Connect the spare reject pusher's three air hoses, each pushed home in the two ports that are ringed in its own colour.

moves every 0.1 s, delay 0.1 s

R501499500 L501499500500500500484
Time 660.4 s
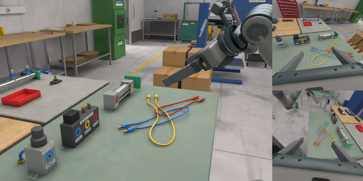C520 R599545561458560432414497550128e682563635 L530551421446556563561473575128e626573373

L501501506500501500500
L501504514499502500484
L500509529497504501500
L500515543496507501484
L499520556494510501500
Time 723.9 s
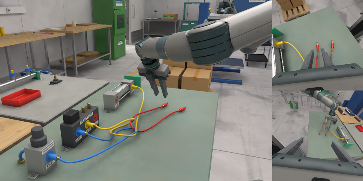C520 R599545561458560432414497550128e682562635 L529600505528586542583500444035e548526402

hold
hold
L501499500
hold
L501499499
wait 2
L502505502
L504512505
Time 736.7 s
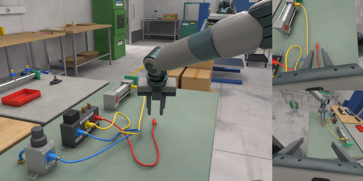C520 R599545561458560432414497550128e682562635 L518601458503586550600500495034e571509367

L501528517499497501500
L501531518
L501530518
L501524515
L502518512
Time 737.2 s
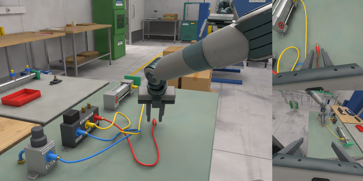C520 R599545561458560432414497550128e682562635 L518613465501587549600500497034e566517373

hold
hold
L501501501
L501500500500500500466
hold
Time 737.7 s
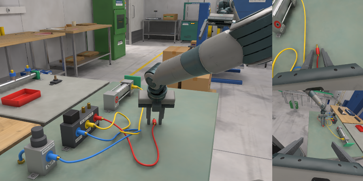C520 R599545561458560432414497550128e682562635 L518616467501587549600500497031e566519374

hold
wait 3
L500490504
L499481507500499500500e496492502
L496471513500493500500e496491502
L494467518500487500500e496488501
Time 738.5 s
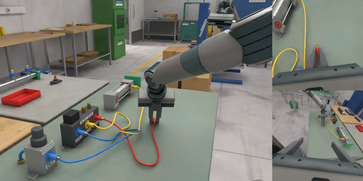C520 R599545561458560432414497550128e682562635 L518614467501587549600500498015e565518374

L492468522500481500500e496492502
L490472525500477500500e494496505
L489478526500474500500e492502509
L488483528500473500500
L487489527500472501500
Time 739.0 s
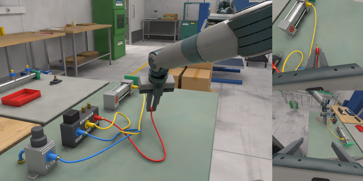C520 R599545561458560432414497550128e682562635 L514604475490587548598500521015e564515375

L487493527500472501500
L487496527501472501500
L486498525501472501500
L486500524501472500500
L484501523500472500500
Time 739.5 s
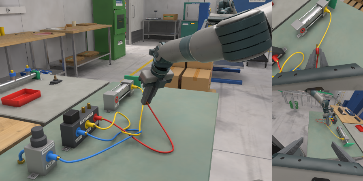C520 R599545561458560432414497550128e682562635 L509601485473587541584500554015e559520382

L481502522500472500500
L479503521500472501500
L476504519500472501500
L475505517500473501500
L474506515500475501500e484518540
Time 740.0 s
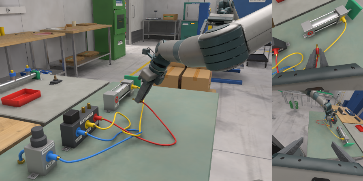C520 R599545561458560432414497550128e682562635 L501603493460587529559500581015e553528394

L475505513500478501500
L477505510500484501500
L481503508500490500500
L487502504
L494500503500498500500
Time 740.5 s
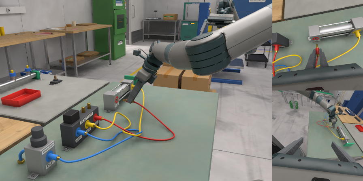C520 R599545561458560432414497550128e682562635 L491605498454587517536500593015e548534406

hold
hold
L501499500
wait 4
L500499499
hold
hold
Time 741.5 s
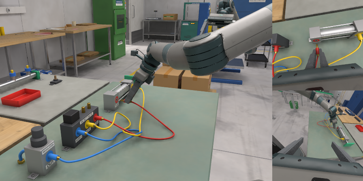C520 R599545561458560432414497550128e682563635 L490606499454587516534500594015e548534408

hold
L499499501
L496498503500499500500
L492498505
L488498506
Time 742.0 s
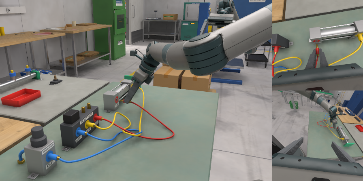C520 R599545561458560432414497550128e682563635 L488606499454587516533500594015e547534409

L486498506
L485498506500500500500
L484498505
L484498506500500501500
L483498506501500502500
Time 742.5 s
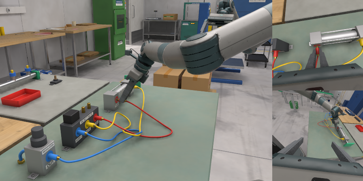C520 R599545561458560432414497550128e682562635 L483606502454587516533500594015e546535413

L481498507501500504500
L481498507
L480498507502500505500
L482498506
L483498505
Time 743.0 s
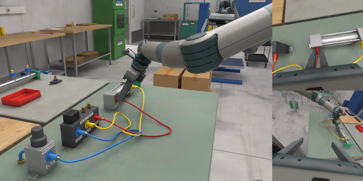C520 R600545561458560432414497550128e682563635 L481606502454588516534501594015e545535415

L489498503502499504500
L495499501501499503500
L500499499501499502500
L504499498501500501500
hold
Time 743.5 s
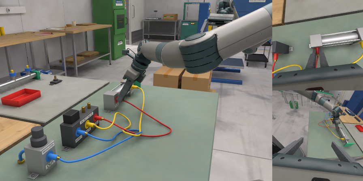C520 R599545561458560432414497550128e682563635 L481606502454588515534501594015e545535415

L504499499
hold
hold
hold
hold
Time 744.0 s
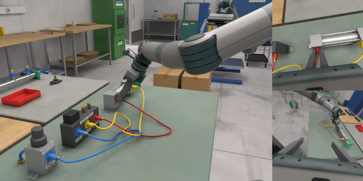C520 R599545561458560432414497550128e682563635 L481606502454587516534500594015e545535413

L503499499500500500520
hold
L502498500
hold
L500499501
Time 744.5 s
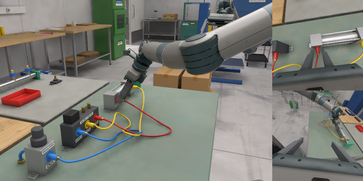C520 R599545561458560432414497550128e682562635 L481605502454587516534500594035e546535413

L501498500
L505493498
L510485496e499491495
L517475494
L524468492
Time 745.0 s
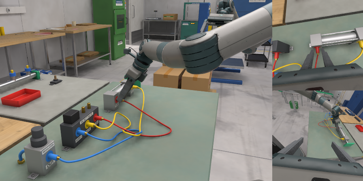C520 R599545561458560432414497550128e682562635 L482603502454587516534500594035e546534412

L533462489
L541458486500500499530
L547459483
L551463482499500499540
L549471482499500500532
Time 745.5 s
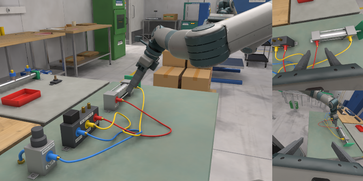C520 R599545561458560432414497550128e682562635 L496589497454587517534500594078e547528404

L544479484499500500540
L535486488500500500532
L526491491
L516494495
hold
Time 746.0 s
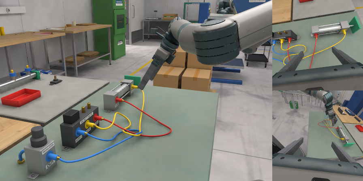C520 R599545561458560432414497550128e682562635 L511582492453587516534500594128e550524396

hold
hold
L502499500
hold
hold
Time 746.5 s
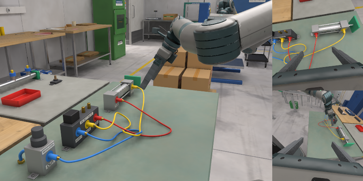C520 R599545561458560432414497550128e682562635 L511582491454587516534500594128e550524396

hold
hold
hold
hold
hold
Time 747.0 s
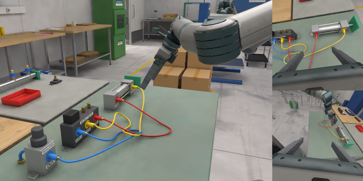C520 R599545561458560432414497550128e682562635 L511582491454587516534500594128e550524396

done
